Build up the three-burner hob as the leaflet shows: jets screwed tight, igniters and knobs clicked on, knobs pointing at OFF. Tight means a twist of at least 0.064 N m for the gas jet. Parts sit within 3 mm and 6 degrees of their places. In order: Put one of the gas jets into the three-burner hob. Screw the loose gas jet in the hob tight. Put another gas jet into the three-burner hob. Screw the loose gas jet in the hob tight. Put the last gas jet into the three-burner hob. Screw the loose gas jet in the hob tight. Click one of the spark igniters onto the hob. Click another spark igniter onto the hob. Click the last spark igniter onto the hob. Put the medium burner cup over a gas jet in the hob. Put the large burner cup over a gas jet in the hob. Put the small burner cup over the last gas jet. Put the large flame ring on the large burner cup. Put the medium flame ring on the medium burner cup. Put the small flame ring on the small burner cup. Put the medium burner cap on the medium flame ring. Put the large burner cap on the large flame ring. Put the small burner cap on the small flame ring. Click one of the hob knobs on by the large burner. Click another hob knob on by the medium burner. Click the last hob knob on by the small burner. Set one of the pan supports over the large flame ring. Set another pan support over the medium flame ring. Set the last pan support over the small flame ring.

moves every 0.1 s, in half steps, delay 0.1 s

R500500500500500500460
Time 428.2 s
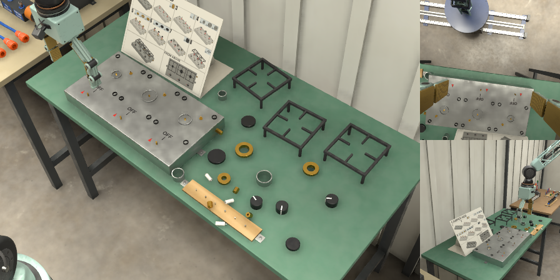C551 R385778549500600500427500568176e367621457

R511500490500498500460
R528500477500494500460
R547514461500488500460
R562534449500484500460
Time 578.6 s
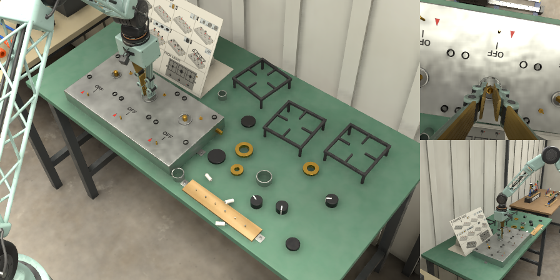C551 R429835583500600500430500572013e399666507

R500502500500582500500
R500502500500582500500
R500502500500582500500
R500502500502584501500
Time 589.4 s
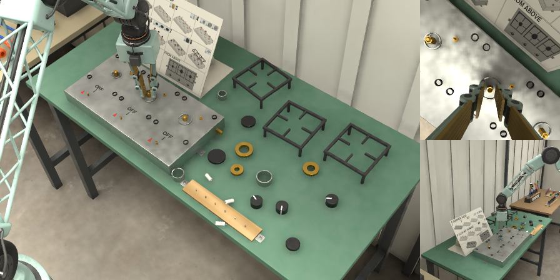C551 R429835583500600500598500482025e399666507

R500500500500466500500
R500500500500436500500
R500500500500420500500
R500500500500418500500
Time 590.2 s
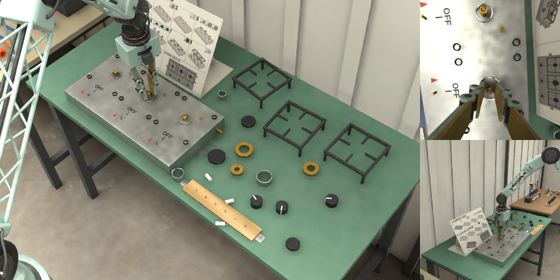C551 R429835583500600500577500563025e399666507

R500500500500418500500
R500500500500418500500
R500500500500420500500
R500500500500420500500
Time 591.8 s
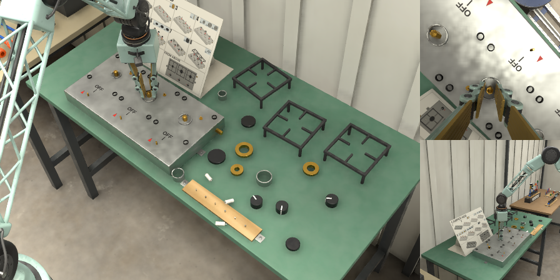C551 R429835583500600500400500500025e399666507

R500500500500420500500
R500500500500418500500
R500500500500420500500
R500500500502444501500
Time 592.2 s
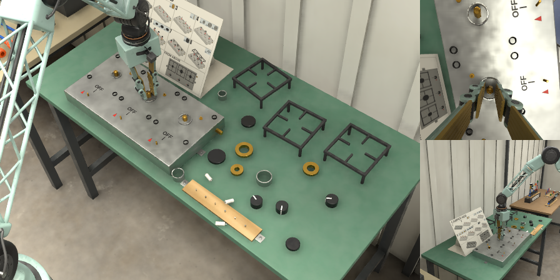C551 R429835583500600500418500442025e399666507

R500500500502476501500
R500500500
R499500502500500500475
hold
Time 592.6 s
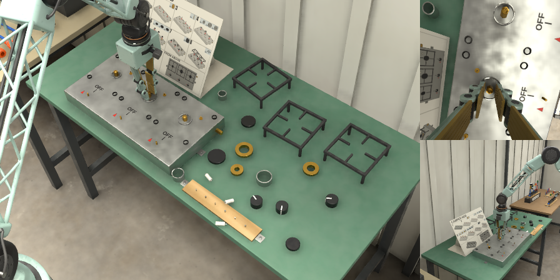C551 R429836583499600500436500423025e399666507

hold
hold
hold
hold
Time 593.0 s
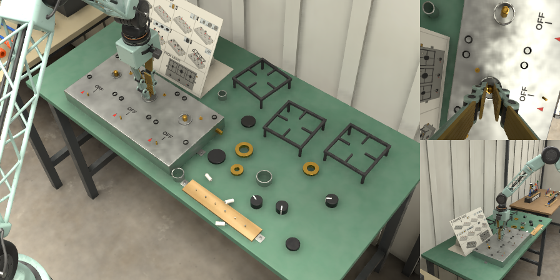C551 R429836583499600500436500423014e399666507

R500500500500502500500
R500500500500526500500
R500500500500558500500
R500500500500576500500
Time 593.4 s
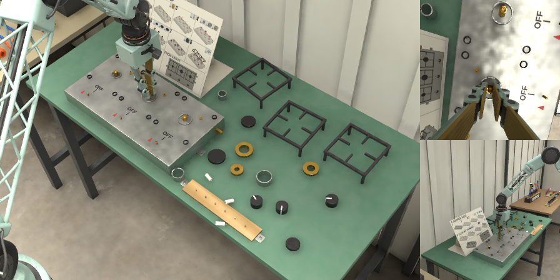C551 R429836583499600500430500429013e399666507

R500500500500580500500
R500500500500580500500
R500500500500580500500
R500500500500582500500
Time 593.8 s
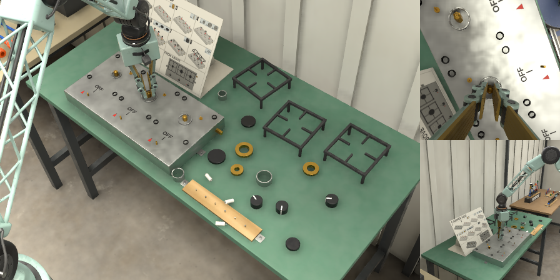C551 R429836583500600500402500480013e399666507

R500500500500582500500
R498500499499582502500
R498500499499580502500
R498500499500580500500
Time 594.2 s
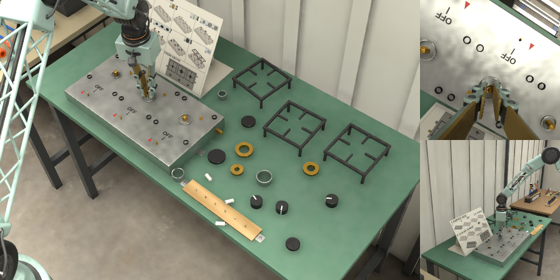C551 R429836583500600500408500540013e399666507

R498500499500582500500
R498500499499582502500
R498500499499582502500
R498500499499580502500
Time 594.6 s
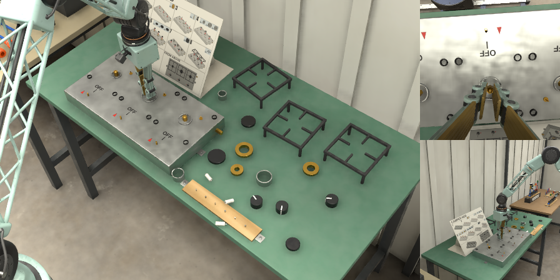C551 R429836583500600500448500585013e399666507

R498500499502580501500
R498500499499582502500
R498500499499582502500
R498498499502580501500
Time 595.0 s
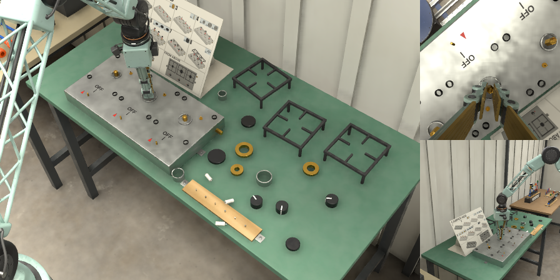C551 R429836583500600500507500600013e399666507

R498498499502580501500
R500498500499580502500
R500498500499582502500
R497498501500582500500
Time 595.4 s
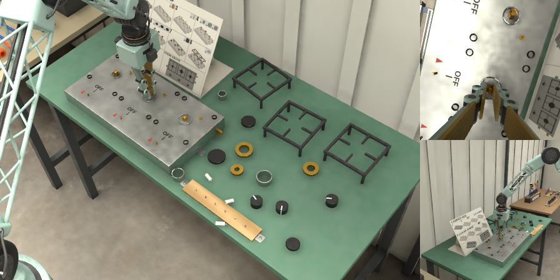C551 R429836583500600500563500578013e399666507

R499498502500580500500
R499498502500580500500
R500498500500582500500
R500498500500582500500
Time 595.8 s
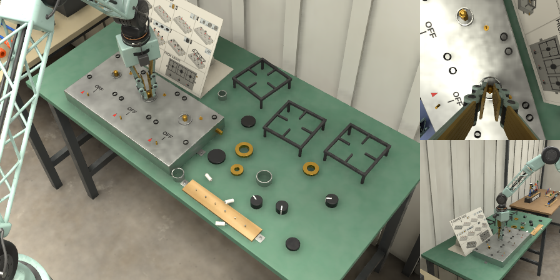C551 R429836583500600500596500528013e399666507

R500498500502566501500
R499498502500534500500
hold
hold
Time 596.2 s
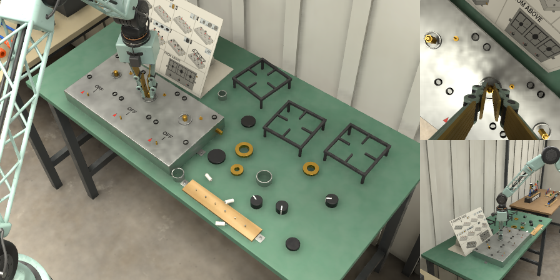C551 R429836583500600500598500482013e399666507

R500498500502498501511
hold
hold
hold
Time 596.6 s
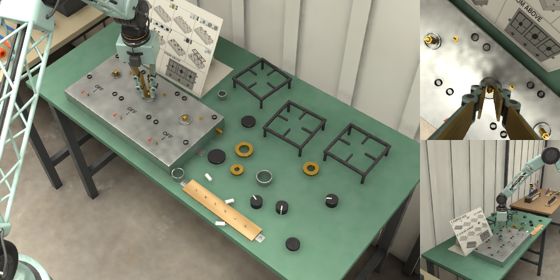C551 R429836583500600500598500482025e399666507

R500502500500496500500
R500500500500470500500
R500500500500438500500
R500500500500422500500
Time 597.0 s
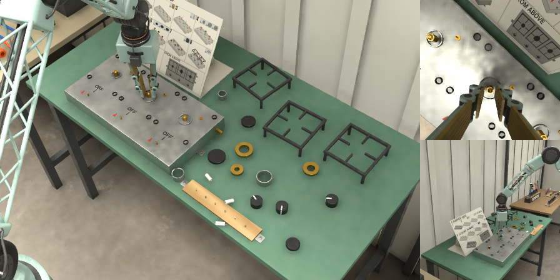C551 R429836583500600500600500491025e399666507

R500500500500418500500
R500500500500418500500
R500500500500418500500
R500500500500418500500
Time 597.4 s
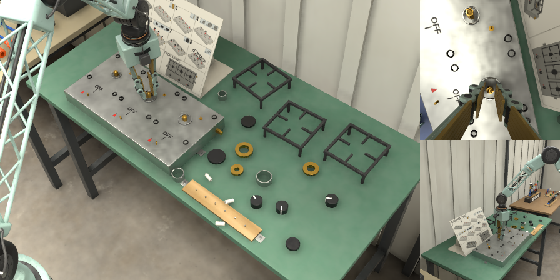C551 R429835583500600500587500549025e399666507

R500500500500418500500
R500500500500420500500
R500500500500420500500
R500500500500418500500
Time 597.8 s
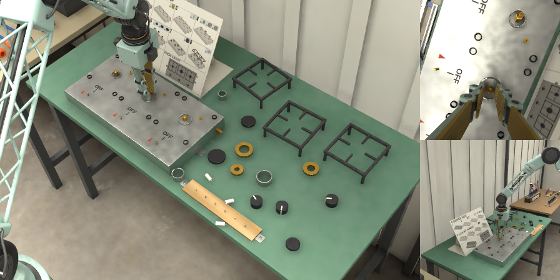C551 R429835583500600500543500590025e399666507

R500500500500418500500
R500500500500420500500
R500500500500420500500
R500500500500418500500
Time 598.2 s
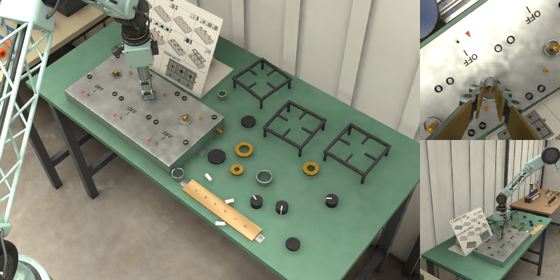C551 R429836583500600500483500599025e399666507

R500500500500418500500
R500500500500420500500
R500500500500420500500
R500500500500418500500
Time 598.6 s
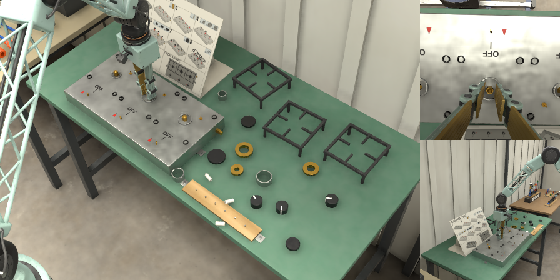C551 R429835583500600500429500571025e399666507

R500500500500418500500
R500500500500420500500
R500500500500420500500
R500500500500418500500
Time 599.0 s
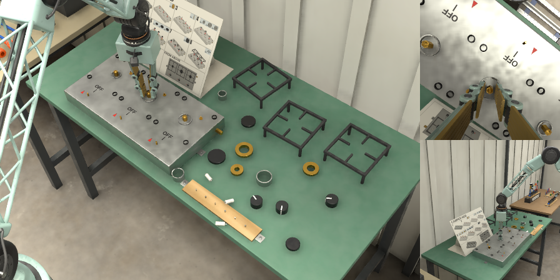C551 R429835583500600500401500517025e399666507

R500500500500418500500
R500500500502420501500
R500500500502420501500
R500500500501418498500
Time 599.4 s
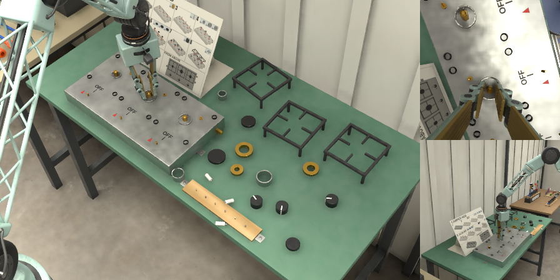C551 R429836583500600500410499457025e399666507

R500500500501440498500
R500500500500474500500
hold
R500500500500500500475
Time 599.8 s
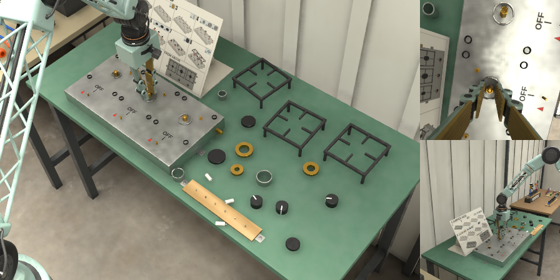C551 R429835583500600500436500424025e399666507

hold
hold
hold
hold
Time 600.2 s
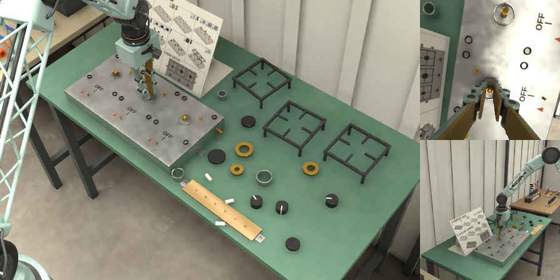C551 R429835583500600500436500423014e399665507

hold
hold
R500500500500522500500
R500500500500554500500
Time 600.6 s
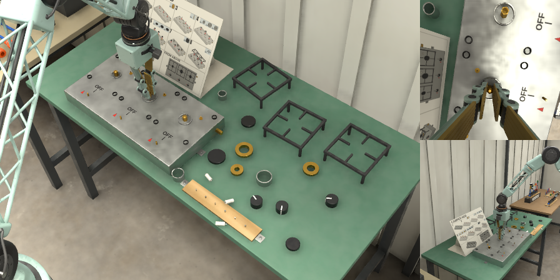C551 R429835583500600500436500423013e399665507

R500500500499574502500
R500500500499580502500
R500500500500580500500
R500500500500580500500
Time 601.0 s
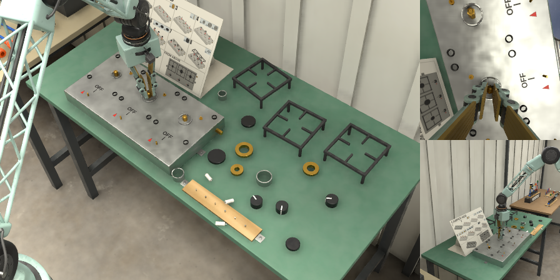C551 R429835583500600500407500463013e399666507

R500500500499580502500
R500500500500580500500
R500500500500580500500
R500500500500578500500
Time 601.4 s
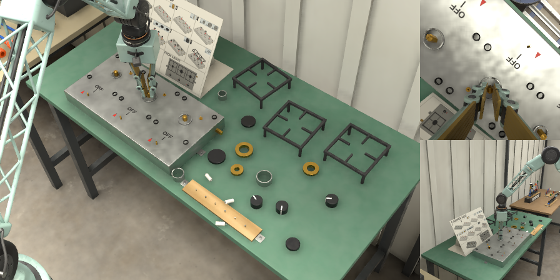C551 R429835583500600500403500522013e399666507

R500500500499578502500
R500500500500580500500
R500500500500580500500
R500500500500580500500
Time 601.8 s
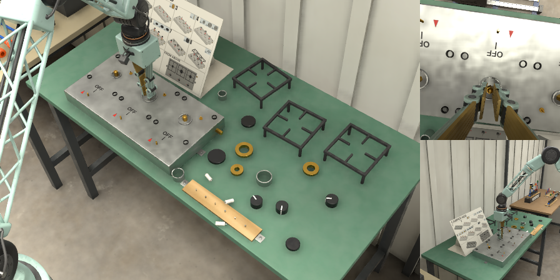C551 R429835583500600500432500573013e399666507

R500500500499580502500
R500500500502580501500
R500500500500580500500
R500500500500580500500
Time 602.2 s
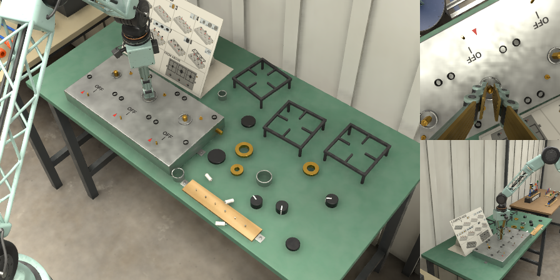C551 R429836583500600500486500599013e399666507

R500500500500580500500
R500500500500580500500
R500500500499580502500
R500500500502580501500
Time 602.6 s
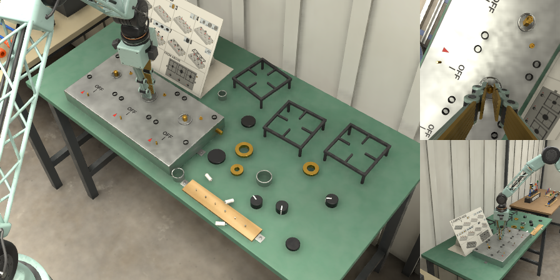C551 R429836583500600500545500589013e399666507

R500500500500580500500
R500500500500580500500
R500500500500580500500
R500500500500564500500
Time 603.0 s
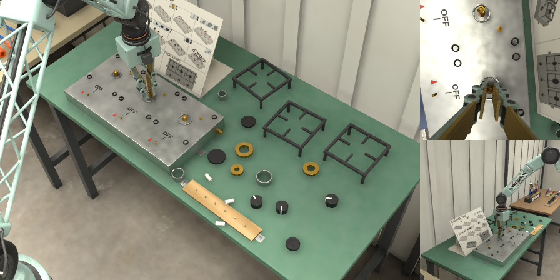C551 R429836583500600500587500548013e399666507

R500500500499536502500
hold
hold
R500502500501502498513
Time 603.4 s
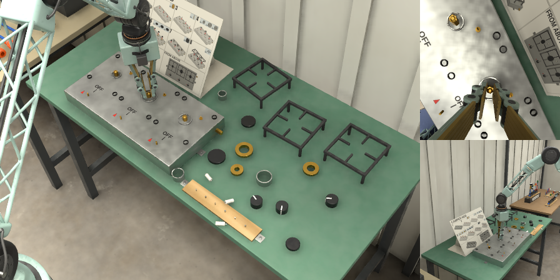C551 R429835583499600500598501522014e399666507

hold
hold
R500502500
hold
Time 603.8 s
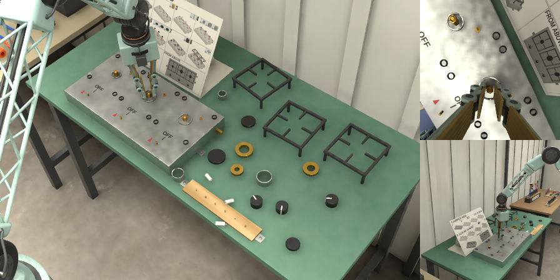C551 R429835583500600500598500521028e399666507

hold
R500496500
R501476498
R503452495500500500504
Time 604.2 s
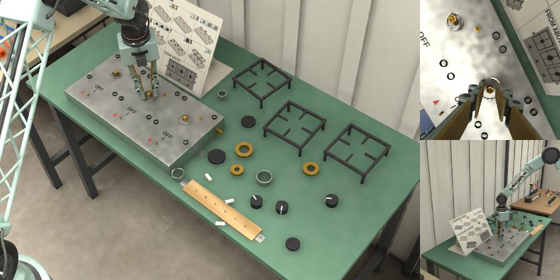C551 R429835583500600500598500521028e399665507

R508452486497490501500
R514472478494478499500
R517490475490468496500
R515496472489464495500
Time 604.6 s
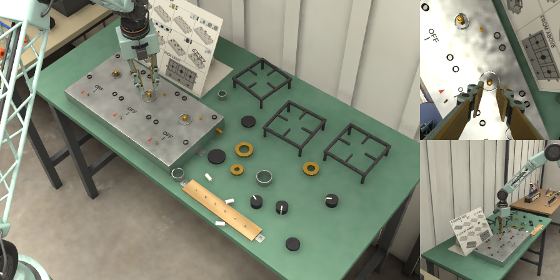C551 R430827580501600499596500529032e398660502

R518502471489462495500
R518502471489462495500
R518500471488462497500
R518502471488464497500
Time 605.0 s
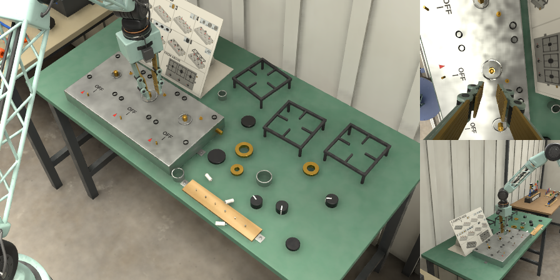C551 R434827574505600493584500554032e399660502

R518504471488464497500
R518502471487464499500
R518502471487464499500
R518502471487464499500
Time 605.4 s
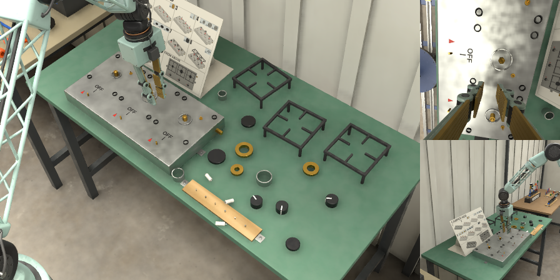C551 R438827568509599486566505575032e399660502

R518500471484464500500
R518500471484464500500
R518502471486464501500
R518500471485464502500
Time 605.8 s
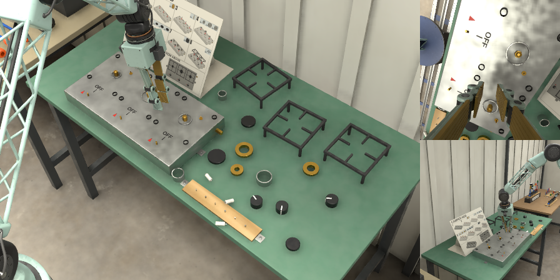C551 R442827562513597479543513589032e400661502

R518502474485464502500
R518502474483464504500
R516500470483466504500
R518502471483466504500
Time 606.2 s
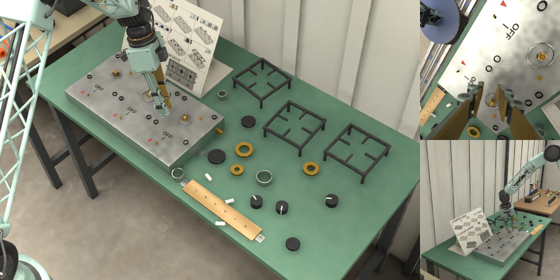C551 R446827556517595473517524596032e400662503

R518502471483466504500
R518500471482466506500
R518502471482466506500
R518502471482466506500
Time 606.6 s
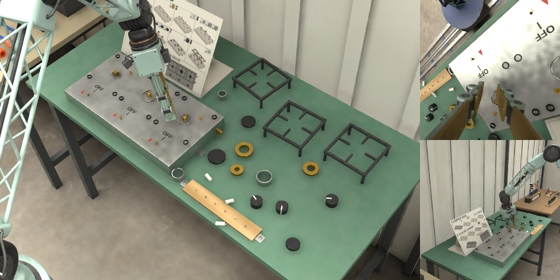C551 R450828549521592467491535593032e401663503

R518502471480466506500
R518502471480466506500
R517502473480466509500
R516500470480468509500
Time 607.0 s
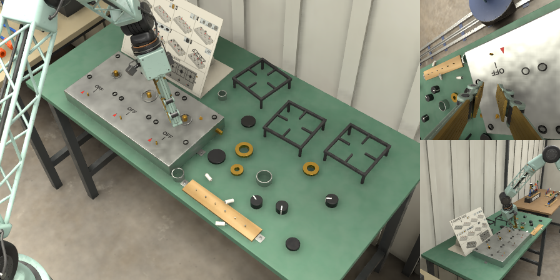C551 R454828543525589461465546582032e402664504

R518500471480468509500
R517502473480468509500
R517500473479468511500
R518500471479470511500
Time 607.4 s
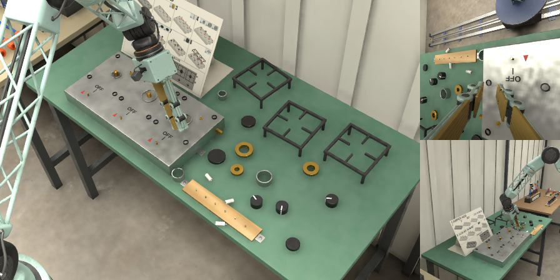C551 R457828537528585456443552564032e403666505

R519502472479470511500
R518502471479470511500
R518502471477470511500
R518500471477470511500
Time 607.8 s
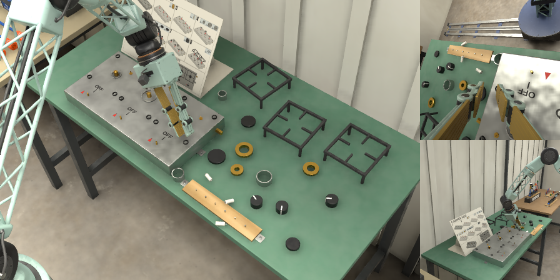C551 R461829531532581450426554540032e405667506

R518502471478470512500
R518500471477472514500
R518500471477472514500
R518502474477472514500
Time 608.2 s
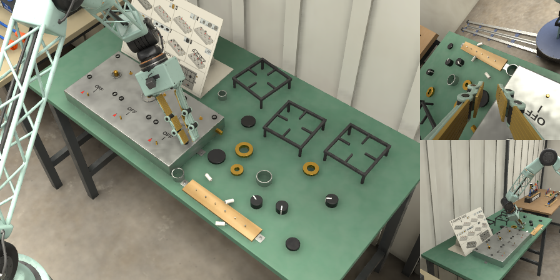C551 R465829524535576445414550514032e407670507

R516500470477474514500
R517502473476474516500
R517504473476474516500
R517504473476474516500
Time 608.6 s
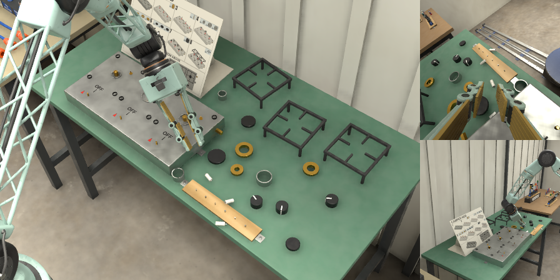C551 R469829518538570440409539488032e409672508

R516506474475474518500
R515506476475476518500
R514510478473476517500
R514512478475476518500
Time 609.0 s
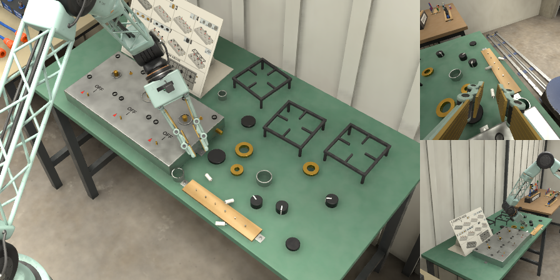C551 R473830513541565436409523465032e411675510

R511516481475478518500
R511516481476480516500
R513534480485486509500
R515550476
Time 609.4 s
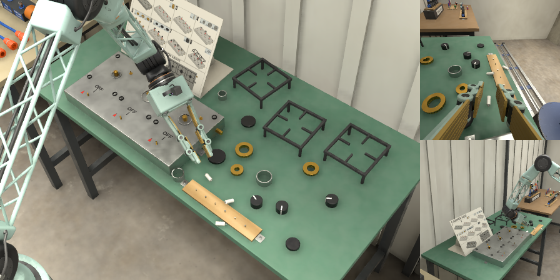C551 R475833508544558432415502447032e413681513

R511556481
R505550491
R501530498
R500512500
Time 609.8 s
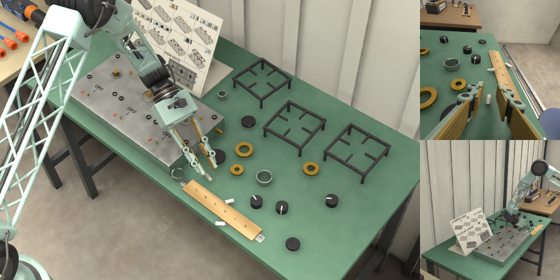C551 R478844505545557431416500446032e417690517

R500500500502500501500
hold
R500502500502500501489
R497510501
